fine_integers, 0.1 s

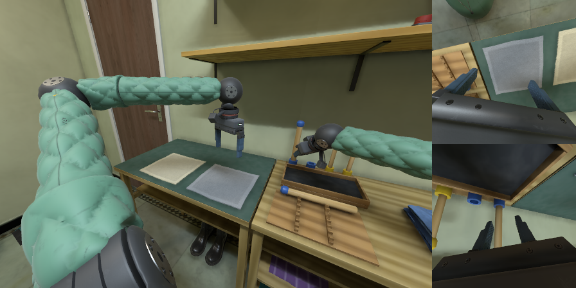R 836 382 139, 48 57 -66, -84 51 -18, 47. L 480 499 214, 0 0 -100, 0 100 0, 110. Base. Camera 115 82 452, 55 75 -37, 80 -59 0
83578,38207,13877,-12183,19684,3270,4665,48001,49875,21416,12,-31393,35,11000,0,0,0

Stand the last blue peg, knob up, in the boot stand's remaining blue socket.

81770,36863,13726,-13972,20032,2486,4665,47996,49830,21441,13,-31389,11,11000,1,-1,-1
